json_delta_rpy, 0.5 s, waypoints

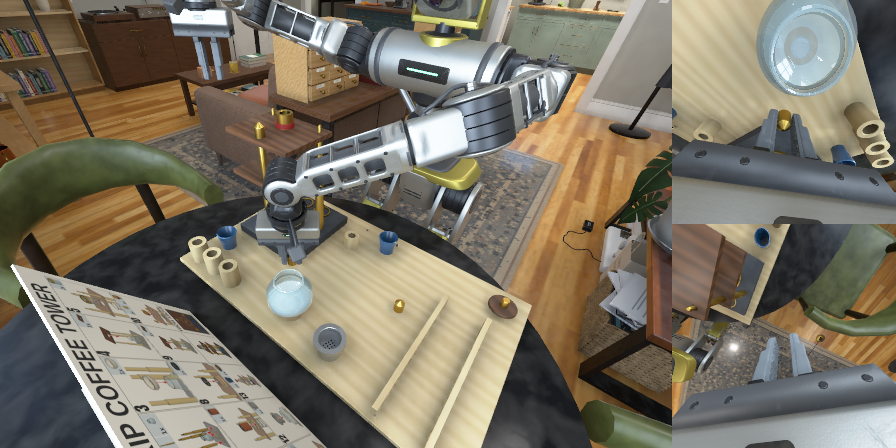R 386 -369 1104, 0 0 -100, 66 -75 0, 17. L 494 -30 831, -12 -12 -98, 68 -74 1, 19. Base. Camera 792 312 1296, -61 -47 -64, -64 77 4

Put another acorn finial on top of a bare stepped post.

{"right": {"position": {"x": -0.1, "y": 0.0, "z": 0.1}}, "left": {"position": {"x": -27.2, "y": 36.0, "z": 131.8}, "rotation": {"roll": 0.4, "pitch": 0.3, "yaw": -2.3}, "grip": 0.08}, "base": {"forward": -0.2, "left": 0.0, "turn_left": 0.0}}
